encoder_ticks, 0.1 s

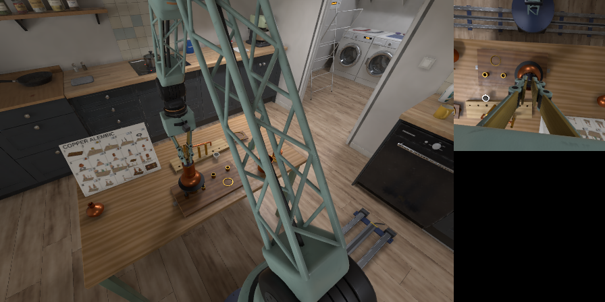R joints 2 36 116 1 34 3, 681 -20 264, -9 1 -100, 9 100 0, 13. Torso joints 223. Base. Camera 50 165 898, 61 -40 -68, -54 -84 0
2070,2455,3362,2055,2433,2080,13,223,0,0,2048

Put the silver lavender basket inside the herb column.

2070,2455,3362,2055,2433,2080,28,223,0,0,2048
